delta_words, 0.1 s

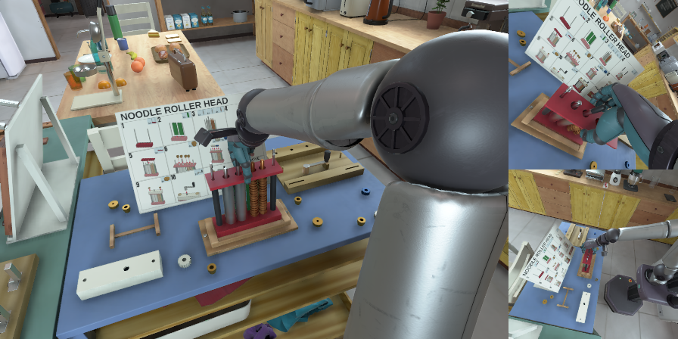R -41 444 573, 5 100 2, -36 0 93, 57, tips 16 9 124, 21 81 126, 4 81 126, -13 76 121, -28 94 107. Base. Camera 645, -2 61 79, 100 3 0

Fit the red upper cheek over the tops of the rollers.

R up 21 near 1 tipaway 0 open 9t500496500i500504500m500506499r500509501l500501500 B500500500
